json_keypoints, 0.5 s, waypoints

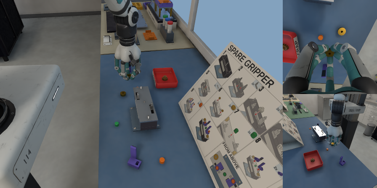R 349 440 72, 0 0 -100, -74 67 0, 19, tips 0 -17 146, 15 -5 146, 10 14 146, -10 15 146, -17 -5 146. Camera 364 -261 548, 4 77 -64, 100 -6 0
{"arm": {"points": [349.0, 439.0, 191.9, 363.4, 426.4, 71.8, 334.7, 452.7, 71.9], "thumb": [0.0, -17.2, 146.3], "index": [15.2, -4.7, 146.3], "middle": [9.9, 14.3, 146.5], "ring": [-9.9, 14.7, 146.0], "little": [-16.6, -5.4, 145.8]}}

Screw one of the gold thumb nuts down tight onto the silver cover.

{"arm": {"points": [376.3, 372.6, 236.8, 388.4, 375.2, 116.8, 364.5, 370.9, 116.7], "thumb": [0.0, -4.7, 139.7], "index": [-1.0, 1.2, 136.2], "middle": [-0.1, -0.6, 136.3], "ring": [0.3, -1.0, 135.4], "little": [-0.4, 0.3, 135.5]}}
